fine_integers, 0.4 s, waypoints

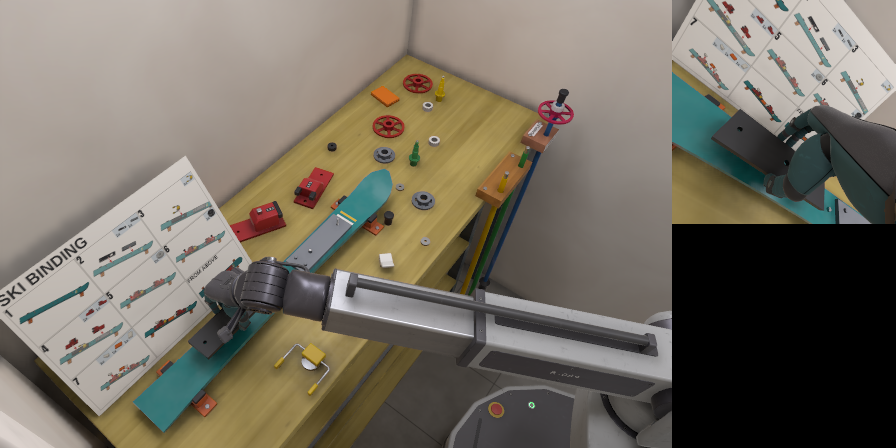R 822 119 92, 0 -1 -100, 95 -32 0, 49, tips 15 13 122, 24 77 123, 6 78 123, -8 29 64, -17 31 56. Base. Camera 456 515 1019, 21 -58 -79, -94 -35 0
82200,11926,9153,25491,18328,-104,4937,1525,1305,12241,2439,7710,12273,606,7774,12325,-785,2854,6410,-1701,3136,5638,0,0,0

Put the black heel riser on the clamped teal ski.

82032,12105,8006,25456,18138,-280,3442,1572,2725,11962,2361,6854,12186,632,6998,12113,-803,2852,6324,-1655,3137,5709,-7,-8,-1
